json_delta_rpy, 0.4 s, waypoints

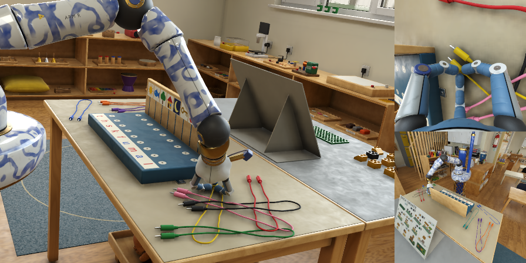R 576 -256 747, 52 30 -80, -69 -42 -60, 9, tips 0 -12 133, 12 5 133, -11 6 132. Base. Camera -306 -918 1244, 73 61 -30, 67 -73 12

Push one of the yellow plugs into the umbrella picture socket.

{"arm": {"position": {"x": 0.3, "y": 1.5, "z": 8.3}, "rotation": {"roll": 0.3, "pitch": 0.0, "yaw": 0.1}, "grip": 0.04, "thumb": {"thumb_x": 0.0, "thumb_y": 1.5, "thumb_z": -0.9}, "index": {"index_x": -3.0, "index_y": 0.1, "index_z": -1.5}, "middle": {"middle_x": 4.4, "middle_y": -2.0, "middle_z": -1.2}}}
